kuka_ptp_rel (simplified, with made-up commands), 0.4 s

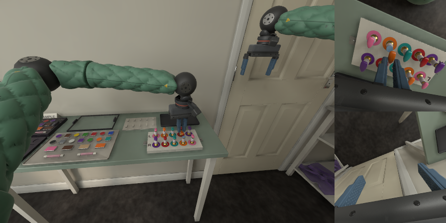R joints 129 50 -113 88 -66 99 -145, 801 -384 296, 0 0 -100, 0 100 0, 110. L joints 107 28 -97 118 -77 85 -75, 609 -30 83, 0 1 -100, -29 96 1, 12. Torso joints 448. Camera 153 3 433, 87 6 -49, 7 -100 0

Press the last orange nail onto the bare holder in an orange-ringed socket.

L: PTP_REL {A1 -0.74, A2 -0.55, A3 0.39, A4 0.36, A5 -0.72, A6 -0.20, A7 -3.99}
L: GRIP(8.7)
